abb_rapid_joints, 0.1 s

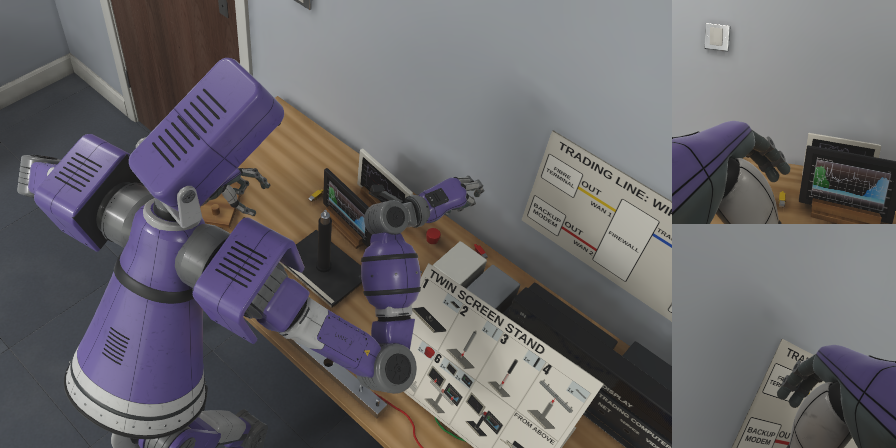R joints 39 50 -3 130 -1 -79 61, 537 -379 1119, 64 -22 -74, 58 -49 65, 58, tips 15 10 124, 24 83 125, 6 83 125, -10 40 66. L joints 37 63 -55 133 -23 -37 121, 427 94 933, 36 -67 -65, -93 -18 -33, 62, tips 15 -8 124, 23 -85 125, 7 -85 125, -10 -40 66. Torso joints 457. Base. Camera -532 -695 2320, 55 32 -77, 54 -84 3
T_ROB_R: MoveAbsJ [38.9,49.5,-3.1,129.6,-1.2,-79.1,60.7], vmax, fine, tool0;
T_ROB_R: g_MoveTo 57.9;
T_ROB_R: Set_thumb [15.1,10.4,124.2];
T_ROB_R: Set_index [23.7,83.2,125.3];
T_ROB_R: Set_middle [5.8,83.4,125.1];
T_ROB_R: Set_ring [-10.0,40.2,66.2];
T_ROB_L: MoveAbsJ [37.2,62.6,-55.2,132.8,-22.8,-36.6,121.3], vmax, fine, tool0;
T_ROB_L: g_MoveTo 61.8;
T_ROB_L: Set_thumb [15.2,-8.1,124.4];
T_ROB_L: Set_index [23.4,-84.7,125.4];
T_ROB_L: Set_middle [6.7,-85.0,125.3];
T_ROB_L: Set_ring [-10.0,-40.5,65.7];
Set_torso [457.2];
Set_base [0.0,0.0,0.0];

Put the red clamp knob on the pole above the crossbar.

T_ROB_R: MoveAbsJ [53.1,41.3,-17.8,124.7,-7.6,-88.7,57.0], vmax, fine, tool0;
T_ROB_R: Set_thumb [15.2,10.8,124.3];
T_ROB_R: Set_index [23.7,82.9,125.3];
T_ROB_R: Set_middle [5.8,83.3,124.8];
T_ROB_R: Set_ring [-10.0,40.0,66.4];
T_ROB_L: MoveAbsJ [29.8,62.6,-51.2,131.7,-32.5,-37.1,126.1], vmax, fine, tool0;
T_ROB_L: g_MoveTo 61.9;
T_ROB_L: Set_thumb [15.3,-8.7,124.4];
T_ROB_L: Set_ring [-10.0,-40.6,65.0];
